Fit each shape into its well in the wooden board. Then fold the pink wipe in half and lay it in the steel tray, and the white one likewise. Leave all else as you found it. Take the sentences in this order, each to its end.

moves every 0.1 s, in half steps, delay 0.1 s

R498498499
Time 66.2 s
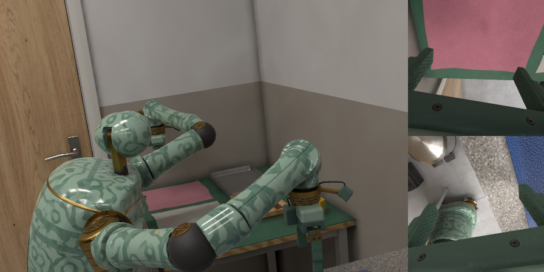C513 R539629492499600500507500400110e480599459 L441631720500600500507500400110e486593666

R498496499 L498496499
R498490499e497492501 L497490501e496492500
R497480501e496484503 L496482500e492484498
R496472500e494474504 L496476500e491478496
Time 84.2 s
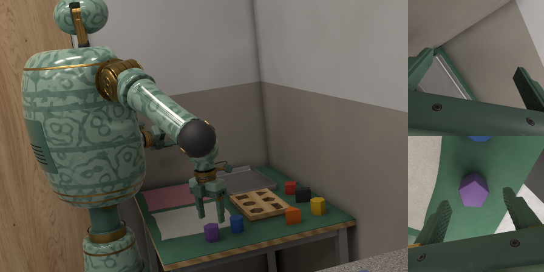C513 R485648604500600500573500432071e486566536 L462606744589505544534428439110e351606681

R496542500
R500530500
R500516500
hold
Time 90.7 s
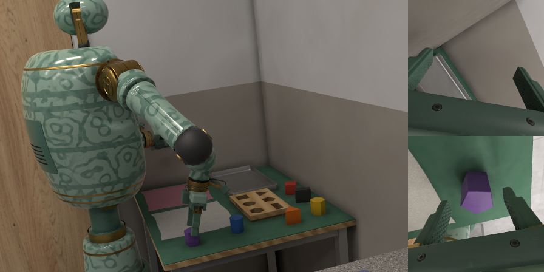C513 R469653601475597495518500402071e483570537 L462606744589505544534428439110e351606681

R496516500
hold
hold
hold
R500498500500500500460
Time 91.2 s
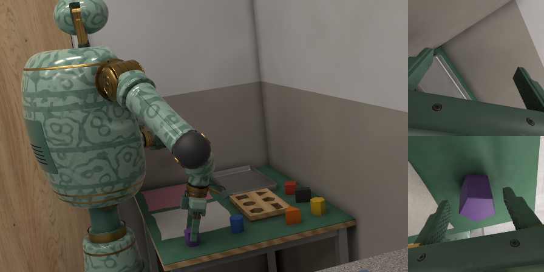C513 R468656601475597495518500402071e482573538 L462606744589505544534428439110e351606681

R500500500500500500460
R500500500500500500460
R500500500500500500460
R500500500500500500490
R500500500500500500490
R500486500500500500490
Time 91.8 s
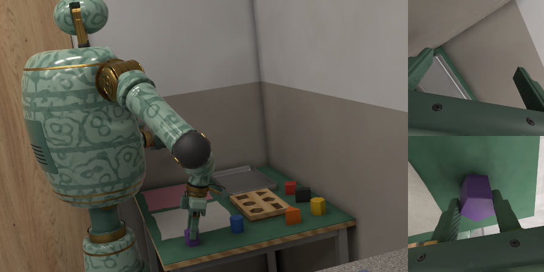C513 R468656601475597495517500402042e482573538 L462606744589505544534428439110e351606681

R500464500
R503438504
R507420508500496500500
R525426522500488500500
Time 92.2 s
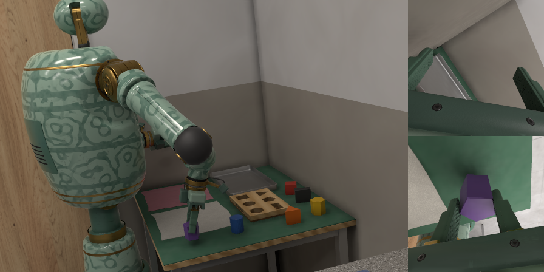C513 R469649601475597495517500402042e484569537 L462606744589505544534428439110e351606681

R552452544501478498500
R570478562501470498500
R578494568501466498500e527548572
R579498569501466498500
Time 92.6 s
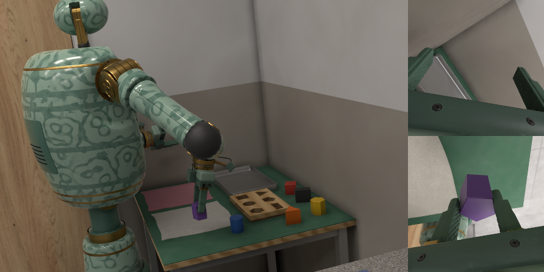C513 R478638610477597492532500405042e490570543 L462606744589505544534428439110e351606681

R578498568502466496500
R578500568502466496500
R578500568499466497500
R578498568499466497500
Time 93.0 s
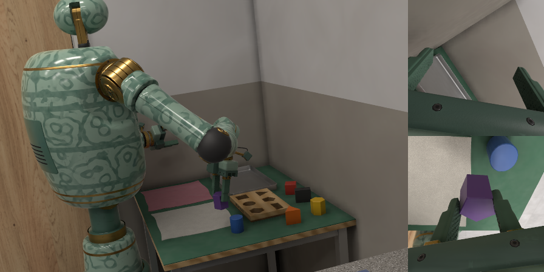C513 R495638625480597488555501417042e496577560 L462606744589505544534428439110e351606681

R578498568501466498500e519512588
R579500566501466498500e512510591
R577500566499468497500e510504595
R579500566498468499500
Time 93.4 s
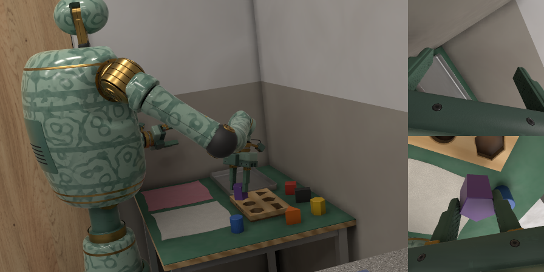C513 R512638640484597483575500434042e500579580 L462606744589505544534428439110e351606681

R579500569498466499500
R577506566498466499500
R570514560498470499500
R554526545499476497500
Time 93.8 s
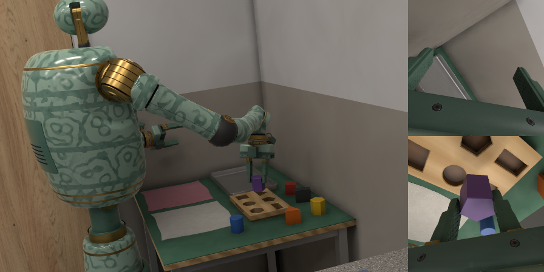C513 R531639656488596477590501456042e501574610 L462606744589505544534428439110e351606680

R529538523501486498500
R512536508
R504520500
hold
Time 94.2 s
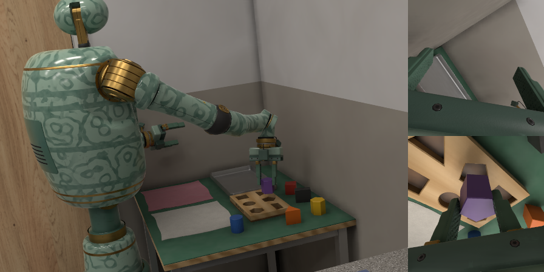C513 R536645661490596476593501464042e499572620 L462606744589505544534428439110e351606681

hold
hold
hold
R498508499
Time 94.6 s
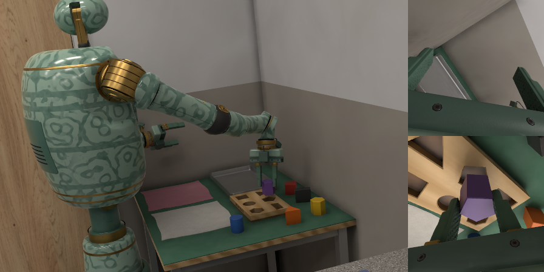C513 R536646661490597476593500464042e498572620 L462606744589505544534428439110e351606681

R496516500
R496520500
R497522501
R499524502
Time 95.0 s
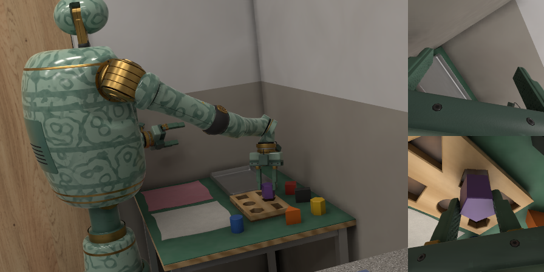C513 R536649661490597476593501464042e497572621 L462606744589505544534428439110e351606681

R500522500
R500522500
R500518500
R500510500
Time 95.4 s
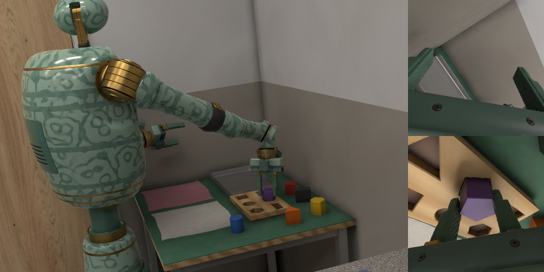C513 R536654661490597476593501464042e495571627 L462606744589505544534428439110e351606681

R498506499498498499500
hold
R498506499500500500500
hold
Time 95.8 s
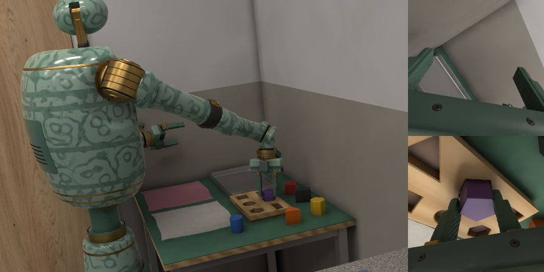C513 R536654661491597476594500465042e493569631 L462606744590505544534428439110e351606681

hold
R498506499500500500527
hold
hold
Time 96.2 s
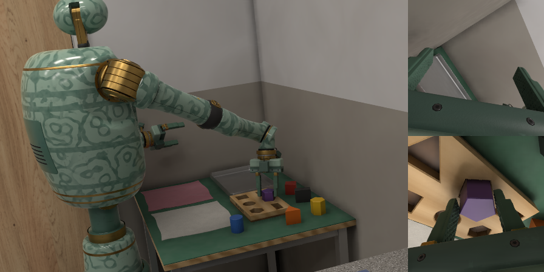C513 R536655661491597476594500465063e493569631 L462606744589505544534428439110e351606681

hold
R498494499
R500476500
R503456499500502500500
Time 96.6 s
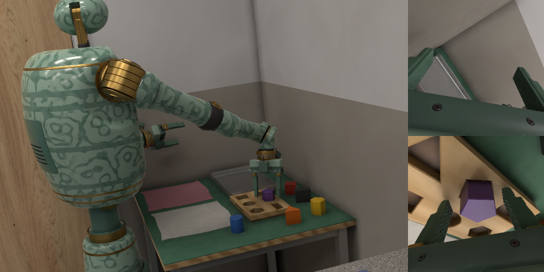C513 R535654661491597476594500465069e494570630 L462606744589505544534428439110e351606681

R502432496
R505418494500502500500
R522418479504510497500
R542426465507518495500
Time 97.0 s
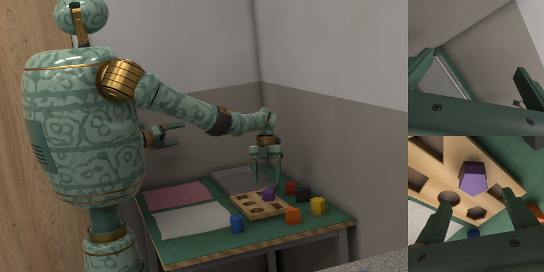C513 R537640661492597476593499463069e499573617 L462606744590505544534428439110e351606681

R557440453509524491500
R565448447509526491500
R566452444511528492500
R565454446511528492500
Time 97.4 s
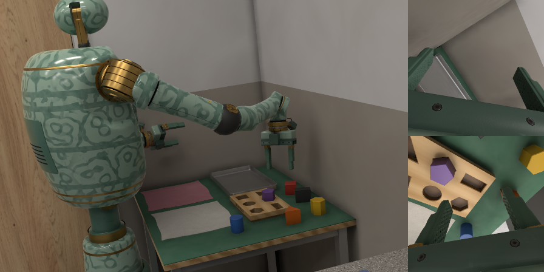C513 R550627651494599484585497447069e505570605 L462606744590505544534428439110e351606681

R565456446511528492500
R565456446511528492500
R562458448511526492500
R556460455510522494500
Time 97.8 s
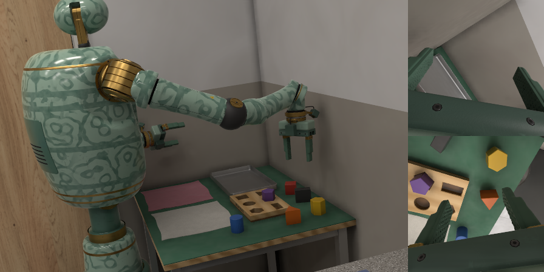C513 R564618639497600494572498430069e510564596 L462606744590505544534428439110e351606681

R546468463509518496500
R534476472506514496500
R519486485
hold
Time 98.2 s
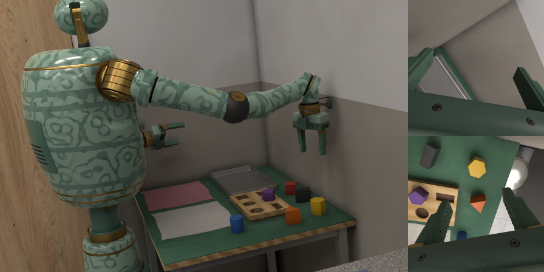C513 R573612632500600500562500422069e512559593 L462606744589505544534428439110e351606681

R500500500500500500500
hold
hold
R497500501
R497508501e501508498 L500508500e499508502
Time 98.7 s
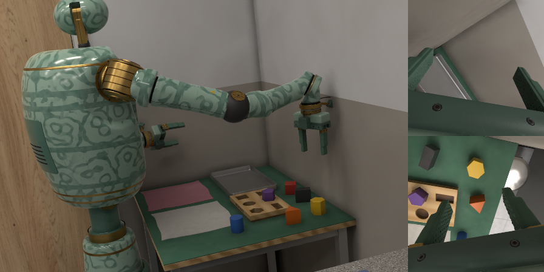C513 R574612632500600500562500422069e512559593 L462606744589505544534428439110e351606681

R500522500e503524499 L500522500e498520504
R500536500e503542499 L500536500e498534504
R500548500e503552499 L500548500e496540504
R501552498e503554499 L500552500e495540506
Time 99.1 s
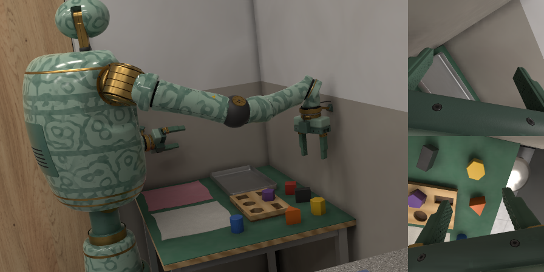C513 R573616632500600500562500422069e513564593 L462611744589505544534428439110e351610681

R498548499e503552499 L498546499e497538505
R498540499e504546497 L498540499e498536504
R500534500e506542496 L500536500e499536502
R500536500e507544495 L500536500e499538502
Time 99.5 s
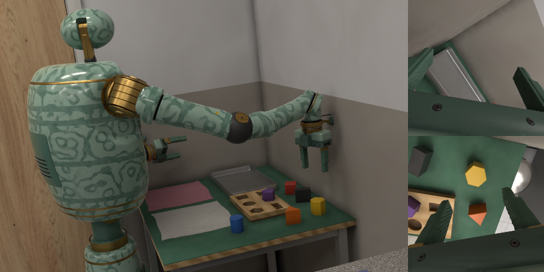C513 R573627632500600500562500422069e513575592 L462621744589505544534428439110e350618682

R500540500e507546495 L500538500e499538502
R498540499e505546494 L500538500e499538502
R498536499e507544495 L500536500e499536502
R500534500e508542493 L498536499e499536502
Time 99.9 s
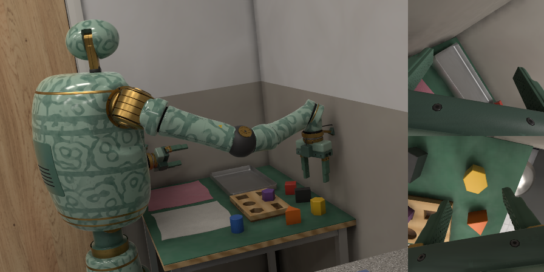C513 R573635632500600500562500422069e514585591 L462630744589505544534428439110e350626683

R500534500e509542491 L498534499e497536501
R500526500e511538488 L500526500e500538500
R498512499e508522488 L500512500e501526498
hold
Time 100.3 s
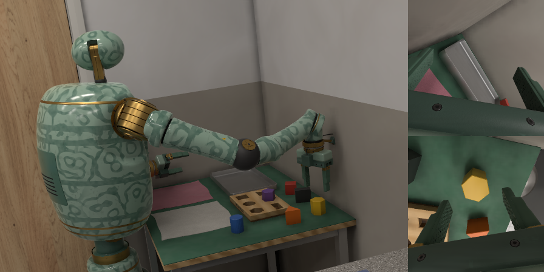C513 R573643632500600500562500422069e516594588 L462637744590505544534428439110e350634683

R498496499
hold
hold
R500504500
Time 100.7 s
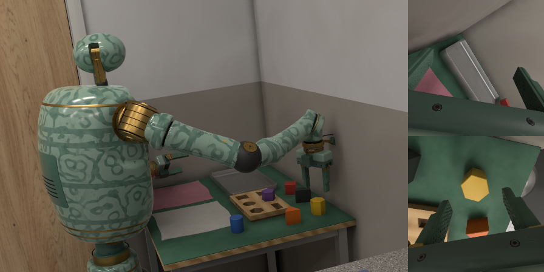C513 R573642632500600500562500422069e516595588 L462637744589505544534428439110e350635683

R500518500
R499536502
R499550502
R498554499
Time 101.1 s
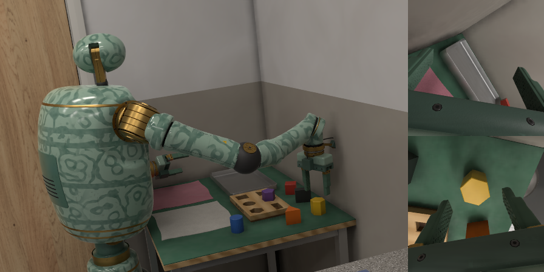C513 R573647632500600500562500422069e516596588 L462637744590505544534428439110e350635683

R498544499
R500532500
R500518500
hold
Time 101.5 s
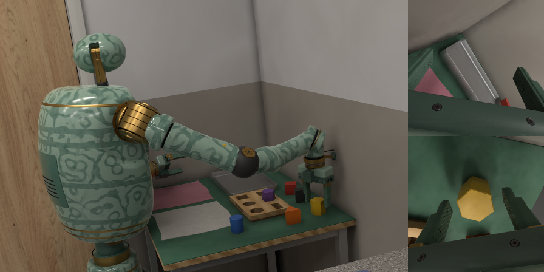C513 R573657632500600500562500422069e514600590 L462637744589505544534428439110e350635683

hold
hold
R500498500500502500500
R500500500500502500460
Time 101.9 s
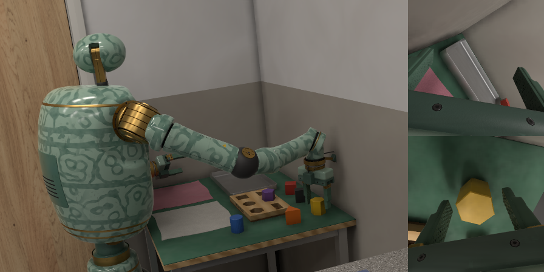C513 R573657632500600500562500422069e514600590 L462637744589505544534428439110e350635683

R499500502500500500460
R498500499500500500460
R498498499500500500460
R500494500
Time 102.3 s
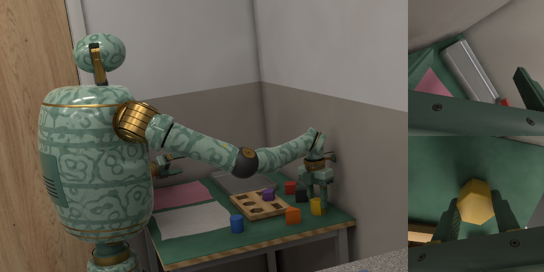C513 R573657632500600500562500421040e514600590 L462637744589505544534428439110e350635683

R500476500
R498454499
R496432500
R487422503
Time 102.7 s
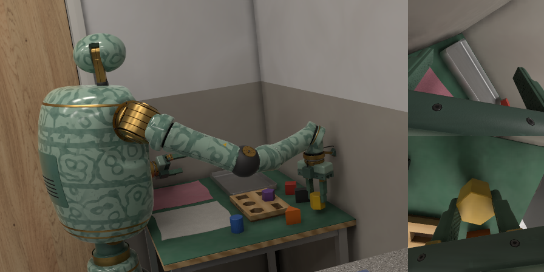C513 R573650632500600500562500421040e515598589 L462637744590505544534428439110e350635683

R459434506500496500500
R428458511500494500500
R409482512499494502500
R403494514499494502500
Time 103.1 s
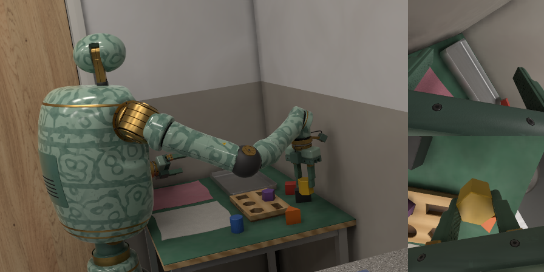C513 R560638634501600500564499423040e514597579 L462637744590505544534428439110e350635683

R400500517499494502500
R398502516500494504500
R398502516500492504500
R401504515501492503500
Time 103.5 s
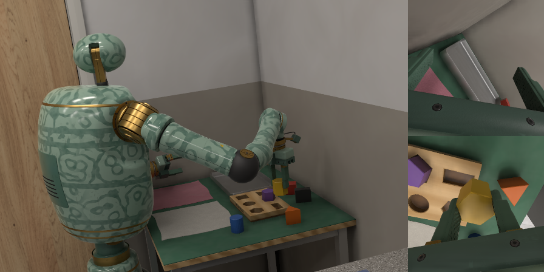C513 R541638636501600500567499426040e513597572 L462637744590505544534428439110e350635683

R412516514
R429532511499496502500
R456542507e482532500
R483540503
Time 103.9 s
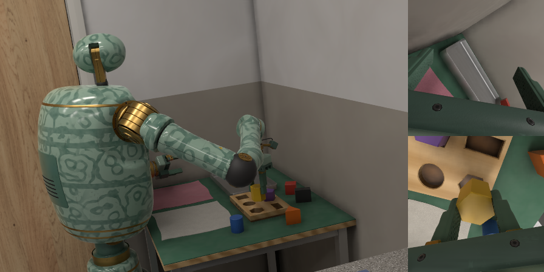C513 R525643639501600499570499429040e511599569 L462637744590505544534428439110e350635683

R496526500
hold
hold
hold
hold
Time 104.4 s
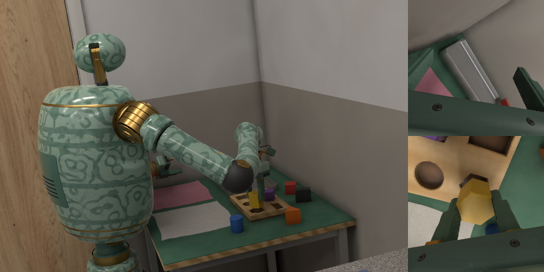C513 R523648639500600500570499429040e508603569 L462637744589505544534428439110e350635683

R500506500
R499512502
R497516501
R497516501
R498520499
